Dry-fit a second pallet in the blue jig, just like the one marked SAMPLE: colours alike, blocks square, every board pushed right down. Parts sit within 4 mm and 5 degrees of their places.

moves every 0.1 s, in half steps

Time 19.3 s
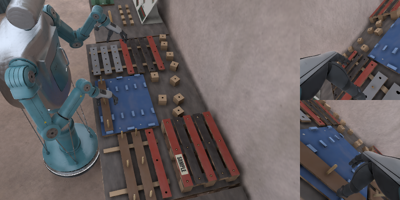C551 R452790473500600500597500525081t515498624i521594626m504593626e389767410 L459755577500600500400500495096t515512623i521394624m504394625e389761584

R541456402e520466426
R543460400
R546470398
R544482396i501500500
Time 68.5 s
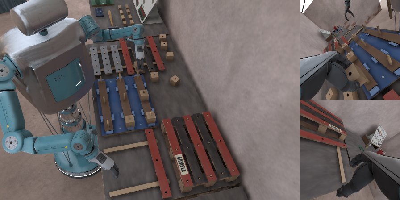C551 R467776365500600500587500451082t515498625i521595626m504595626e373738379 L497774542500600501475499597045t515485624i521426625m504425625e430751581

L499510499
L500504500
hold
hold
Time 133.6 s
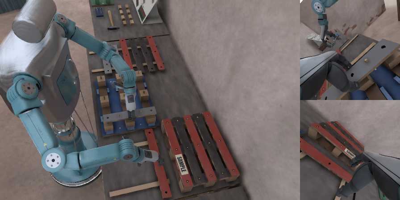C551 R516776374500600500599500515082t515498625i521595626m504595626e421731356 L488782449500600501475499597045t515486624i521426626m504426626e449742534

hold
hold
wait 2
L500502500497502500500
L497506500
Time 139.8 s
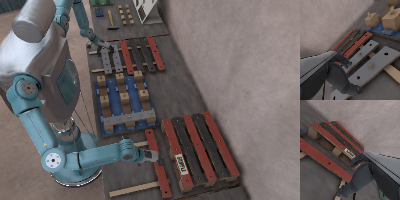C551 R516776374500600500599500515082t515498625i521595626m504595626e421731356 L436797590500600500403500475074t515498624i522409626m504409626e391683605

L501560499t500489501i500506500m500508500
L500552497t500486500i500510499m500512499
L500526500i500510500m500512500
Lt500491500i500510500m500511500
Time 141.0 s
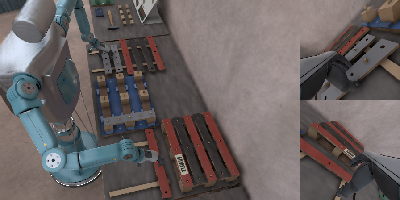C551 R516776374500600500599500515082t515498625i521595626m504595626e421731356 L436806590500600500403500476044t515484624i521425625m504425625e392692606

L500474497t502474494i500517496m500510498
L499454493500504500500t501475495i500515497m500509498
L498430477500516500500t501477496i499514497m500508498
L497416457500528500500t501478496i499513497
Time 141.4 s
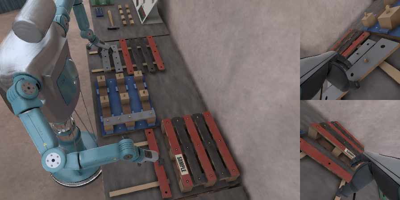C551 R516776374500600500599500515082t515498625i521595626m504595626e421731356 L435797588500600500402500481044t515484624i522425625m504425625e391684605

L499416439500540500500t501480496m500507498
L503426425500548500500t501480497i499512498
L509440420499554501500t501481497
L515454417499556501500
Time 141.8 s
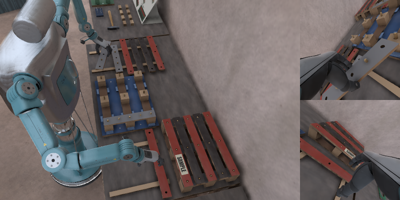C551 R516776374500600500599500515082t515498625i521595626m504595626e421731356 L436781573500600501401500514045t515485624i521425625m504425625e389669601

L522468419497556500500
L529480421499554499500
L536488426500554500500
L542492427500556500500
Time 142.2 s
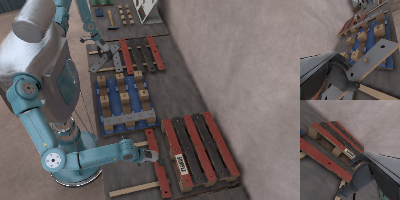C551 R516776374500600500599500515082t515498625i521595626m504595626e421731356 L441776557500600501414499552045t515485624i521425625m504425625e397668600

L552496432500556500500
L558496435497554500500
L563498441497554500500
L567500446499554499500
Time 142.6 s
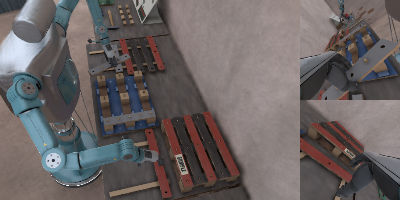C551 R516776374500600500599500515082t515498625i521595626m504595626e421731356 L452776543499600501442499581045t515485624i521425625m504425625e415670596

L568508453499552499500
L565514461499548499500e560544484
L550522475499534499500
L531526486499520499500
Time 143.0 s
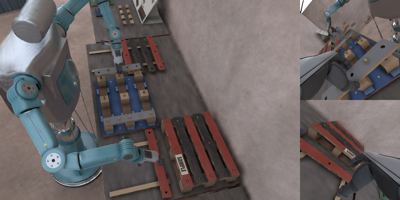C551 R516776374500600500599500515082t515498625i521595626m504595626e421731356 L464778535499600501470499595045t515485624i521425625m504425625e429677592

L513520494
hold
hold
L500500500
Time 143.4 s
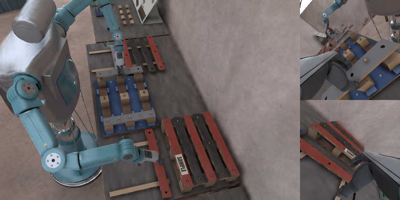C551 R516776374500600500599500515082t515498625i521595626m504595626e421731356 L466782534500600500475500597045t515485624i521425625m504425625e430680592

hold
hold
hold
L500502500501502499500
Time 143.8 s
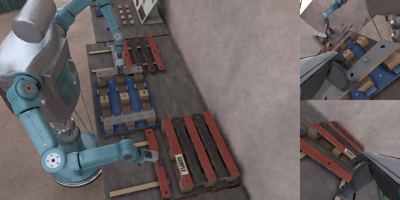C551 R516776374500600500599500515082t515498625i521595626m504595626e421731356 L466782534500600500475500597045t515485624i521425625m504425625e430680592

L500506500502504496500
L500510500
L499510499
L500510500
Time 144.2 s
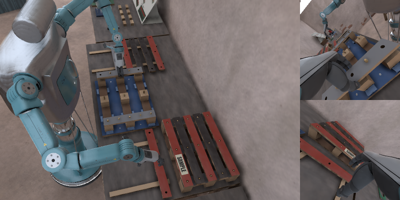C551 R516776374500600500599500515082t515498625i521595626m504595626e421731356 L466784534502600501477500597045t515485624i521425625m504425625e431682591

L500512500
L500512500
L500510500
L500510500
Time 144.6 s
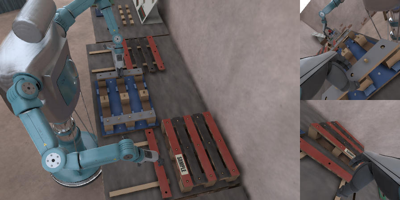C551 R516776374500600500599500515082t515498625i521595626m504595626e421731356 L466787534502600501477500597045t515485624i521425625m504425625e432684591

L500512500
L500512500
L500510500
L500510500
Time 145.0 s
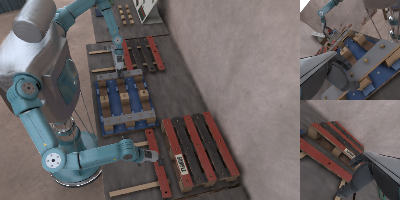C551 R516776374500600500599500515082t515498625i521595626m504595626e421731356 L466789534502600501477500597045t515485624i521425625m504425625e432686591

L500510500
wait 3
Lt500487498i500507499m500504499
L500500500t500497500i500502500m500501500
L500498500t500501500i500499500m500499500
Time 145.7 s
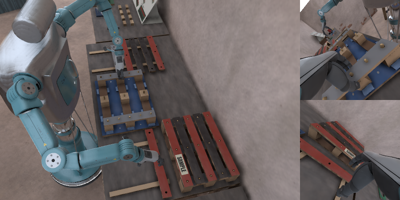C551 R516776374500600500599500515082t515498625i521595626m504595626e421731356 L466790534502600501477500597046t515485624i521425626m504424625e433687591

L500496500t500501500i500499500m500499500
L500488500t500502500i500498500m500498500
L500478500t500502500i500498500m500498500
L498464504500496500500t500506500i500493500m500493500
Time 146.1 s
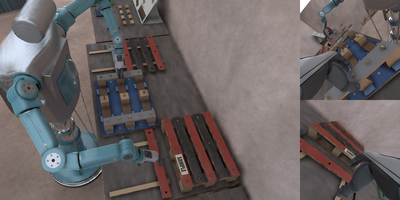C551 R516776374500600500599500515082t515498625i521595626m504595626e421731356 L466787534502600501477500597051t515488625i521422626m504422625e432685591

L496456514500488500500t500510500i500488500m500488500
L494458535501472501500t500509500i500488500m500488500
L490470557501458501500
L486484571500448500500
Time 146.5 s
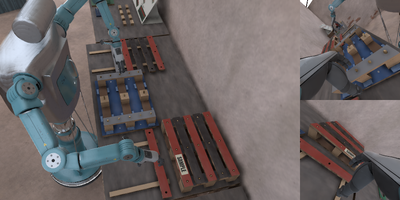C551 R516776374500600500599500515082t515498625i521595626m504595626e421731356 L465779543501600501455499589073t515498625i521409626m503409626e424676594

L484496576500442500500
L484506578500442500500
L484514578500442500500
L484518578501442501500m501500500
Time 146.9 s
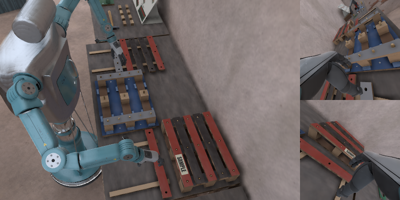C551 R516776374500600500599500515082t515498625i521595626m504595626e421731356 L462780559501600500422500563074t515498625i521409626m504409625e410675600

L483522580501442501500
L483524580501442501500
L483526580500440500500e473510508
L483526580500440500500e478510506
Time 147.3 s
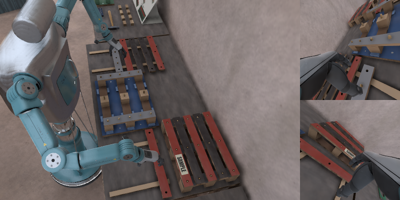C551 R516776374500600500599500515082t515498625i521595626m504595626e421731356 L458786576500600500403500524075t515498625i521409626m504409625e402677603

L484528578500442500500
L483532577501444501500
L484536573501446501500
L487540554500458500500
